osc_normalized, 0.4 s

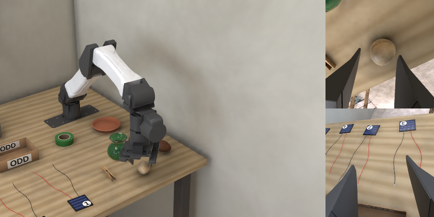R 273 -341 121, 87 32 -37, 32 -95 -7, 75. L 496 275 37, 1 -1 -100, 74 68 0, 55. Camera 1570 -593 962, -66 58 -47, 66 75 1

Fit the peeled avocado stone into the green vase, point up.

[0.000, 0.000, 0.000, 0.000, 0.000, 0.000, -1.00, 0.008, 0.000, -0.070, 0.002, -0.005, 0.008, -0.25]
